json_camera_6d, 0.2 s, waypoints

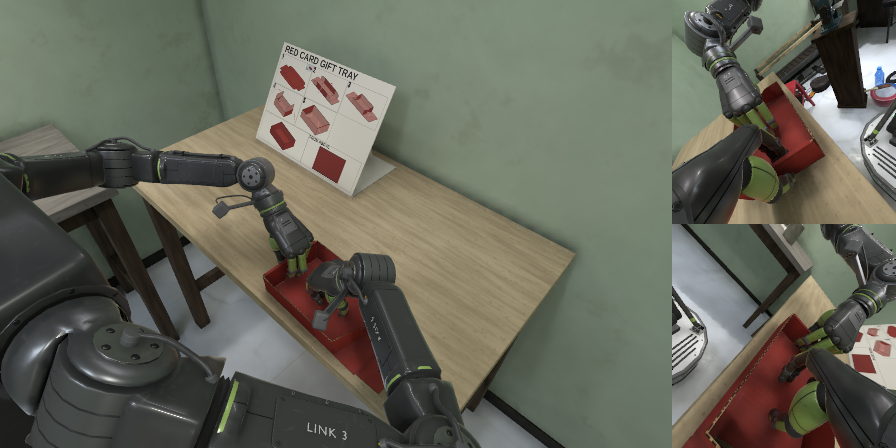R -12 166 843, 11 64 76, -73 -46 50, 42, tips 14 19 124, 22 71 123, 6 81 125, -10 41 65, -21 40 58. L -102 103 904, -1 76 65, -69 -48 54, 3, tips 16 -36 123, 23 -54 123, 6 -54 122, -10 -43 54, -22 -42 51. Base. Camera 1538, 0 -72 -69
{"right": {"position": [-0.012, 0.166, 0.843], "rotation": [-0.670, 0.610, -0.423, -0.735, -0.463, 0.496], "gripper": 0.042, "thumb": [0.014, 0.019, 0.124], "index": [0.022, 0.071, 0.123], "middle": [0.006, 0.081, 0.125], "ring": [-0.010, 0.041, 0.065], "little": [-0.021, 0.040, 0.058]}, "left": {"position": [-0.102, 0.103, 0.904], "rotation": [-0.722, 0.448, -0.527, -0.692, -0.475, 0.544], "gripper": 0.003, "thumb": [0.016, -0.036, 0.123], "index": [0.023, -0.054, 0.123], "middle": [0.006, -0.054, 0.122], "ring": [-0.010, -0.043, 0.054], "little": [-0.022, -0.042, 0.051]}, "base": [0.000, 0.000, 0.000]}

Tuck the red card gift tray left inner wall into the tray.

{"right": {"position": [-0.011, 0.176, 0.849], "rotation": [-0.669, 0.604, -0.434, -0.735, -0.453, 0.504], "gripper": 0.052, "thumb": [0.015, 0.013, 0.125], "index": [0.023, 0.080, 0.125], "middle": [0.006, 0.080, 0.125], "ring": [-0.010, 0.041, 0.064], "little": [-0.021, 0.040, 0.058]}, "left": {"position": [-0.107, 0.114, 0.912], "rotation": [-0.717, 0.423, -0.554, -0.696, -0.472, 0.541], "gripper": 0.000, "thumb": [0.017, -0.046, 0.120], "index": [0.022, -0.053, 0.123], "middle": [0.006, -0.052, 0.122], "ring": [-0.010, -0.043, 0.056], "little": [-0.022, -0.042, 0.051]}, "base": [0.000, 0.000, 0.000]}
